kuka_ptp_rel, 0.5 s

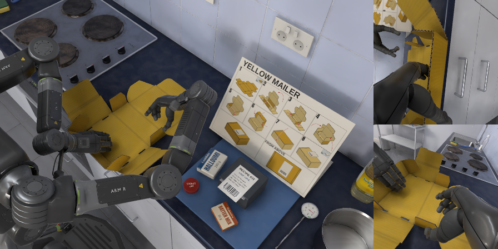R joints 69 31 -50 62 106 -100 -47, 490 -167 107, -39 9 -92, 8 99 7, 57, tips 15 14 125, 21 103 125, 4 70 125, -12 73 122, -28 104 102. L joints 91 -1 -111 129 43 -101 82, 286 -28 29, 28 42 -86, -76 65 7, 96, tips 15 12 123, 21 -106 124, 4 -106 125, -13 -107 122, -28 -105 102. Torso joints 345. Base. Camera -33 -742 1108, 46 39 -80, 66 -75 1

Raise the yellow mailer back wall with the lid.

R: PTP_REL {A1 -2.43, A2 -0.90, A3 -0.49, A4 -2.22, A5 -1.47, A6 1.12, A7 -3.35}
R: GRIP(48.2)
R: SET_thumb({thumb_x 0.0, thumb_y 4.7, thumb_z 0.0})
R: SET_middle({middle_x 0.0, middle_y -7.7, middle_z 0.0})
R: SET_ring({ring_x 0.0, ring_y -7.7, ring_z 0.0})
